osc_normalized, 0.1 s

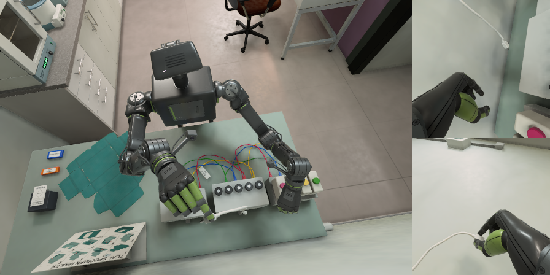R 601 56 755, 84 49 -26, 23 12 97, 1, tips 16 36 124, 16 58 125, 7 45 62, -10 43 56, -22 42 51. L 583 366 283, 21 28 -94, -77 64 2, 14, tips 15 -27 124, 16 -67 125, 7 -44 74, -10 -40 66, -21 -39 60. Base. Camera 626 80 1175, -42 -1 -91, 14 99 -7

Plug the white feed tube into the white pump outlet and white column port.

[-0.102, 0.000, -0.003, 0.000, 0.000, 0.000, 1.00, -0.006, 0.018, -0.012, 0.002, -0.014, -0.006, 0.000, 0.000, 0.000, 0.000, 0.000, 0.000, 0.000, 0.000, 0.000, 0.000, 0.000, 0.000, 0.000, 0.000, 0.000, 0.71, 0.000, 0.000, 0.000, 0.000, 0.000, 0.000, 0.000, 0.000, 0.000, 0.000, 0.000, 0.000, 0.000, 0.000, 0.000, 0.000, 0.000, 0.000]
